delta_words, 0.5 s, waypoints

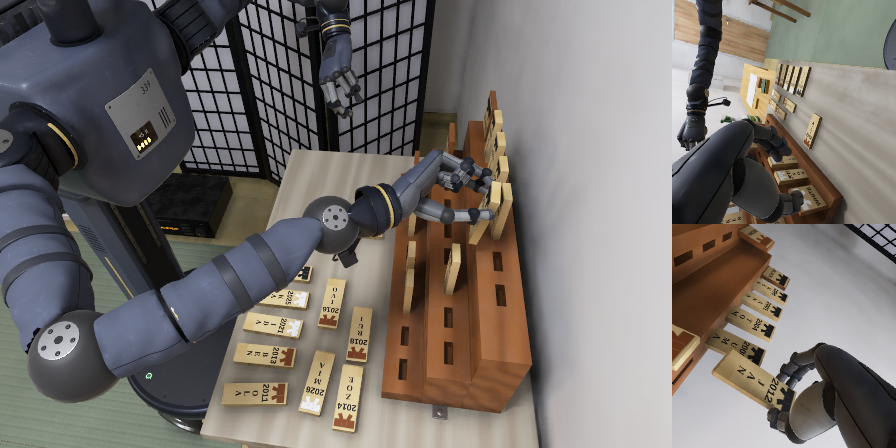R 181 468 438, 97 14 -21, 23 -10 97, 30, tips 15 25 124, 23 70 125, 6 70 124, -10 43 56, -22 42 51. L 5 588 847, 48 84 -24, 45 0 89, 44, tips 15 -17 124, 24 -76 125, 7 -76 125, -9 -40 66, -21 -39 59. Base. Camera 1585, -4 76 65, 100 5 0

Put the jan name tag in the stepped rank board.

R right 34 up 4 near 10 tipnear 7 ccw 5 tipright 6 close 15t502528491i498484496m500486495r500499500l501498501 L right 1 away 1t500500500i500500500m500500500r500500499l500500500 B499500500
